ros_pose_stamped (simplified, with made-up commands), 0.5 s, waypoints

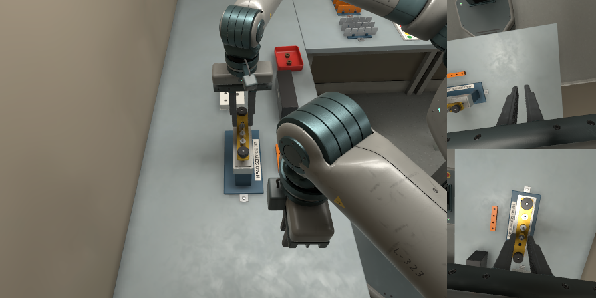R 635 -47 163, 0 0 -100, 100 0 0, 28. L 564 286 240, 0 -1 -100, 0 100 -1, 16. Base. Camera 647 477 729, 5 -61 -79, -100 -1 -5
right_pose: {position: {x: 0.6346, y: -0.0473, z: 0.1633}, orientation: {x: -0.706, y: -0.708, z: 0.001, w: 0.000}}
right_gripper: {position: 0.0285}
left_pose: {position: {x: 0.5644, y: 0.2860, z: 0.2397}, orientation: {x: 0.001, y: 1.000, z: -0.003, w: 0.001}}
left_gripper: {position: 0.0156}
base: {forward: 0.0000, left: 0.0000, turn_left: 0.000}

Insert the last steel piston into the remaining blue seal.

right_pose: {position: {x: 0.6626, y: -0.2251, z: 0.1942}, orientation: {x: -0.706, y: -0.708, z: 0.002, w: 0.000}}
left_pose: {position: {x: 0.5642, y: 0.2855, z: 0.2399}, orientation: {x: 0.001, y: 1.000, z: -0.003, w: 0.001}}
base: {forward: -0.0001, left: -0.0001, turn_left: 0.000}
